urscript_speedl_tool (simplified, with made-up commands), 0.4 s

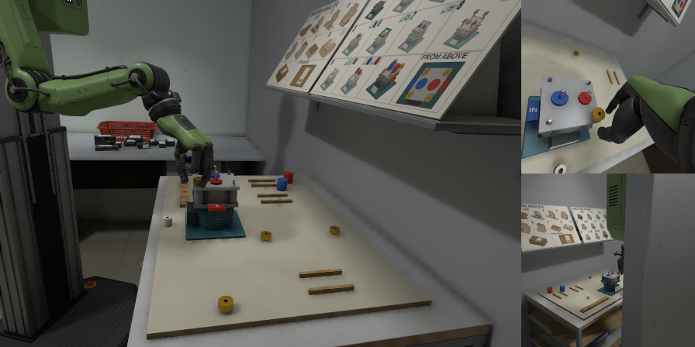R -127 226 646, -1 100 -2, 91 0 -42, 17, tips 15 25 124, 15 69 126, 6 43 74, -10 40 66. Base. Camera 1193, 2 30 95, 100 -7 0

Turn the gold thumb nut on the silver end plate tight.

speedl(in_tool([0.071, 0.023, -0.001, 0.02, 0.06, -0.09]), a=5)
rq_move(211)
set_thumb([0.000, 0.000, 0.000])
set_index([0.000, 0.005, 0.000])
set_middle([0.000, 0.000, 0.000])
set_ring([0.000, 0.000, 0.000])
set_base([0.000, 0.000, -0.002])
